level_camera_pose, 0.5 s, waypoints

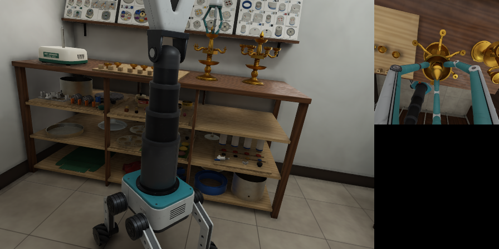R 150 -70 1569, 0 100 0, 88 0 -47, 45, tips 0 -29 199, 25 14 199, -25 15 199. Base. Camera 1016, 3 33 94, 100 -10 0
R537482642500600500588500453045t500500500i500500500m500500500 B500500500

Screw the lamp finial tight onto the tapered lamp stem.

R538482642500600500588500453044t500500501
